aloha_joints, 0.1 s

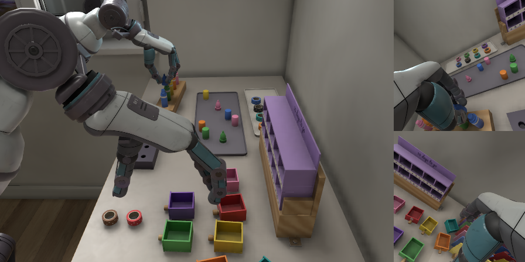R joints 36 23 -25 110 18 -93 30, 684 -154 228, 0 0 -100, 100 0 0, 119, tips 21 -14 152, 30 130 154, 6 130 155. L joints 11 27 12 110 21 -78 10, 601 468 137, 5 2 -100, -97 -22 -5, 8, tips 21 -42 153, 33 -68 154, 9 -72 154. Torso joints 569. Base. Camera 752 -498 554, -4 83 -55, 100 2 -4
[0.185, 0.466, 0.210, 1.923, 0.362, -1.363, 0.181, 0.06, 0.021, -0.042, 0.153, 0.033, -0.068, 0.154, 0.009, -0.072, 0.154, 0.630, 0.410, -0.437, 1.925, 0.307, -1.617, 0.527, 1.00, 0.021, -0.014, 0.152, 0.030, 0.130, 0.154, 0.006, 0.130, 0.155, 0.569, 0.000, 0.000, 0.000]

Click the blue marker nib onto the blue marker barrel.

[0.175, 0.460, 0.208, 1.933, 0.355, -1.364, 0.186, 0.00, 0.021, -0.048, 0.151, 0.032, -0.065, 0.153, 0.008, -0.067, 0.152, 0.629, 0.410, -0.437, 1.925, 0.307, -1.617, 0.527, 1.00, 0.021, -0.014, 0.152, 0.030, 0.130, 0.154, 0.006, 0.130, 0.155, 0.569, 0.000, 0.000, 0.000]
